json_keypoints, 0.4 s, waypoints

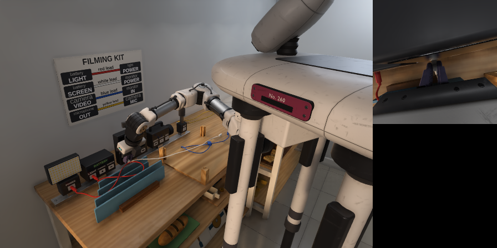R 563 395 63, 40 16 -90, 42 -91 2, 12. Base. Camera -280 520 606, 82 -40 -42, -43 -90 1
{"arm": {"points": [515.0, 374.8, 170.8, 556.2, 409.0, 62.2, 569.5, 380.1, 62.9]}, "base": [0.0, 0.0, 0.000]}

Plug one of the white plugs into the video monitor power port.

{"arm": {"points": [513.9, 374.3, 172.0, 551.6, 416.3, 63.3, 572.1, 371.9, 64.3]}}
